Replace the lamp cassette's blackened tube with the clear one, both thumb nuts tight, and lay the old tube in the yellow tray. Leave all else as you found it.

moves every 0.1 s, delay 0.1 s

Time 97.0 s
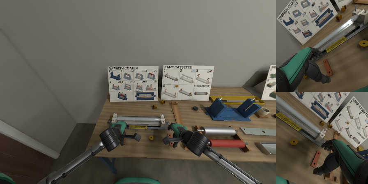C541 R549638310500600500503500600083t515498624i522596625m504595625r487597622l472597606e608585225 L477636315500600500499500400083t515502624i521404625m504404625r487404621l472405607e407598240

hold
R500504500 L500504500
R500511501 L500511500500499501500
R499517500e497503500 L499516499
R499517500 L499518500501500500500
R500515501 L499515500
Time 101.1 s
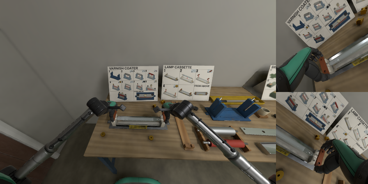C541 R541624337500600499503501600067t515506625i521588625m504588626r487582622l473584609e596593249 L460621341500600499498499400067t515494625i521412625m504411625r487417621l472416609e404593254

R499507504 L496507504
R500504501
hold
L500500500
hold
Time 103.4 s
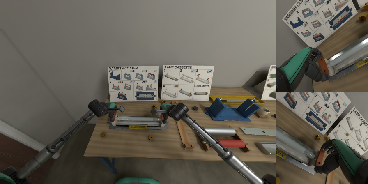C541 R541630340502600502503498600067t515506625i521588625m504588626r487582622l473584609e593594250 L458628343500600499499499400067t515494625i521412625m504411625r487417621l472416609e404594254

R500504500 L500504500
R500505499 L500504499
R500505499 L500505499
R500505500 L500505500
R500504500 L500505500
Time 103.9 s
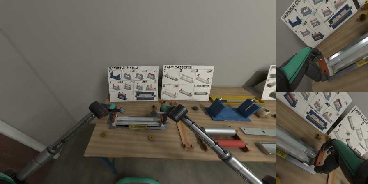C541 R541632340502600502503498600067t515506625i521588625m504588626r487582622l473584609e593595249 L458630343500600500499500400067t515494625i521412625m504411625r487417621l472416609e404594253

R500503500
hold
hold
Rt502514499m500495499 Lt500486499i499509500
R500499500t501507500i500496500m500497500 L500499500t500493500i500504500m500502500
R500498500t499500500i500501500m500501500 L500498500t500501500i501500500m500499500
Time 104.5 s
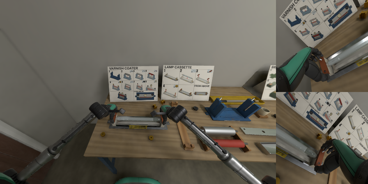C541 R541633340502600502503498600067t516506624i521588625m504588625r487582622l473584609e593595249 L458631343500600500499500400067t515494625i521412625m504411625r487417621l472416609e404594253

R500497500t499499500r500501500l500501500 L500497500i500499500r500499500l500499500
R500496500t499498500i500502500m500502500r500502500l500502500 L500496500t500502500i500498500m500498500r500498500l500498500
R500492500t500498500i500502500m500502500r500503500 L500492500t500502500i500498500m500498500r500497500l500497500
R500486500t500497500i500503500m500503500r500504500l500504500 L500486500t500503500i500497500m500496500r500496500l500496500
R500481500t500497500i500503500m500503500r500505500l501502500 L500481500t500503500i500497500m500497500r500494500l500495500
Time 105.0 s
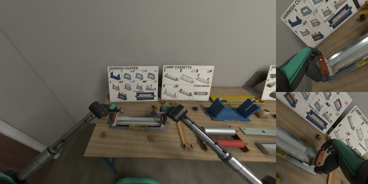C541 R541631340502600502503498600072t515503624i521590625m504590626r487584622l472586609e593595249 L458630343500600500499500400072t515497625i521410625m504409625r487416621l472414609e404594253

R500479499r500509500l501504499 L500479500r500492500l501495499
R500486499r500507500l500506498 L500486500l501496499
R500494500 L500494500l500496499
L500500500500501500500
hold
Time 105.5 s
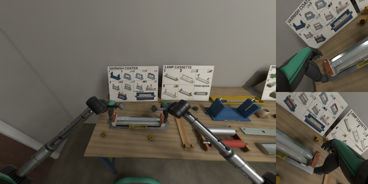C541 R541624340502600502503498600078t515500624i521593625m504593626r487594622l473594607e594594251 L458622343500600500498500400078t515500625i521407625m504406625r487407621l472406607e404593255

hold
hold
hold
R493500491t500506500i500494500m500495500r500495500l500495502e502499498 L495500491t500495500i500506500m500506500r500506500l500506501
R485500481t500511500i500489500m500489500r500489500l500490502 L489499482t500489500i500512500m500511500r500512500l500512501
R478499471500500501500t500512500i500488500m500488500r500488500l500489502 L483499474t500489500i500512500m500512500r500512500l500513501
